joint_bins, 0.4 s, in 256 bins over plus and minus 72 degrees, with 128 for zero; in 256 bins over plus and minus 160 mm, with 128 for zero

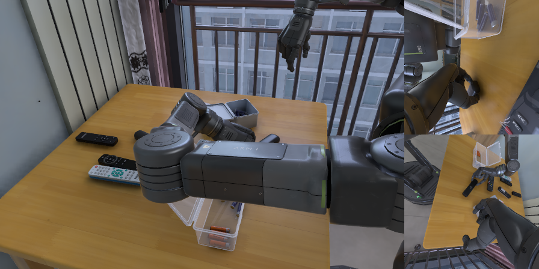R joints 123 61 -99 102 120 -84 -49, 449 -271 188, -1 -26 -97, 0 97 -26, 41, tips 15 8 117, 15 85 118, 6 43 74, -10 40 66, -21 39 59. L joints 93 27 -99 82 138 -79 -154, 431 13 14, -4 -64 -77, 100 -7 0, 18, tips 15 -23 124, 15 -70 125, 7 -44 63, -10 -41 57, -21 -41 51. Torso joints 172. Base. Camera 54 589 573, 56 -59 -58, -75 -66 -5

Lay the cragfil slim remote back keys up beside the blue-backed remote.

128 128 128 128 128 128 128 110 128 128 128 128 128 128 128 128 128 128 128 128 128 128 128 124 130 144 131 124 121 137 10 127 132 130 127 125 129 128 127 128 128 126 127 127 127 128 128 128 128 128
